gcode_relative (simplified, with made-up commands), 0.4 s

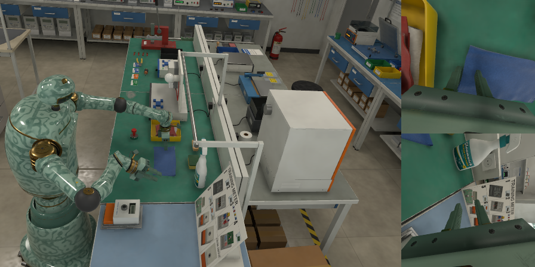R 575 -200 970, 87 0 -50, 50 -2 87, 30. L 639 229 815, 5 -10 -99, -2 -100 9, 32. Base. Camera 533 -1404 2107, 15 80 -58, 99 -12 9

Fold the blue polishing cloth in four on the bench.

T2 G91 G1 X0.0 Y-0.1 Z0.0 A0.3 B0.0 C-0.1 S24.6
